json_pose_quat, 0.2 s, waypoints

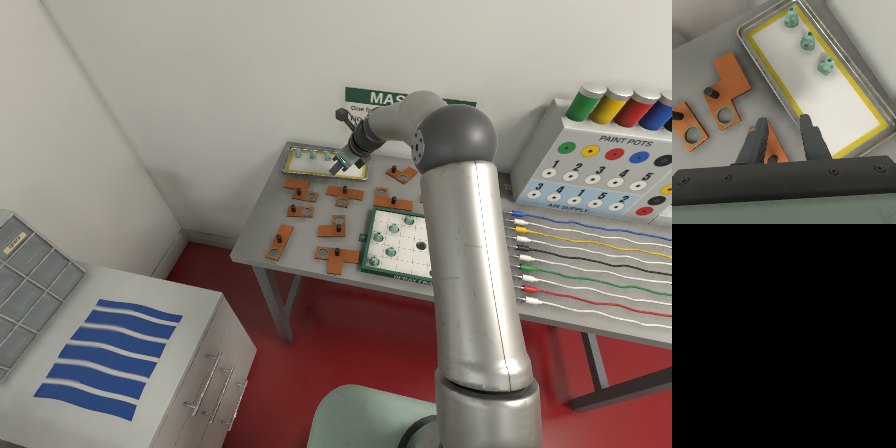R 693 312 70, 21 48 -85, 91 -41 -1, 35. Camera 6 166 703, 60 13 -79, 22 -98 0
{"arm": {"position": [0.693, 0.312, 0.070], "rotation": [0.152, -0.807, -0.523, -0.228], "gripper": 0.035}}

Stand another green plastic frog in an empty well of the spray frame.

{"arm": {"position": [0.769, 0.357, 0.062], "rotation": [0.117, -0.872, -0.399, -0.258]}}
